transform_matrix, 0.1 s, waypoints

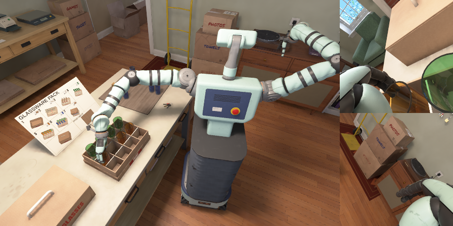R 429 -347 1154, 0 0 -100, 100 0 0, 81, tips 13 -10 103, 18 89 104, 3 90 105. L -340 613 882, 0 -2 -100, 98 20 0, 48, tips 12 -9 105, 18 -70 105, 4 -70 105. Base. Camera -826 161 1768, 69 12 -71, 17 -99 -1
right matrix: -0.001 1.000 -0.003 0.429 1.000 0.001 0.001 -0.347 0.001 -0.003 -1.000 1.154; gripper: 0.081; thumb: 0.013 -0.010 0.103; index: 0.018 0.089 0.104; middle: 0.003 0.090 0.105
left matrix: -0.204 0.979 -0.002 -0.340 0.979 0.204 -0.015 0.613 -0.014 -0.005 -1.000 0.882; gripper: 0.048; thumb: 0.012 -0.009 0.105; index: 0.018 -0.070 0.105; middle: 0.004 -0.070 0.105
base: 0.000 0.000 0.000

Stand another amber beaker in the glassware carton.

right matrix: -0.001 1.000 -0.002 0.429 1.000 0.001 0.002 -0.347 0.002 -0.002 -1.000 1.154
left matrix: -0.204 0.979 -0.002 -0.339 0.979 0.204 -0.014 0.613 -0.013 -0.005 -1.000 0.881; gripper: 0.034; thumb: 0.014 -0.029 0.102; index: 0.018 -0.058 0.104; middle: 0.004 -0.063 0.104
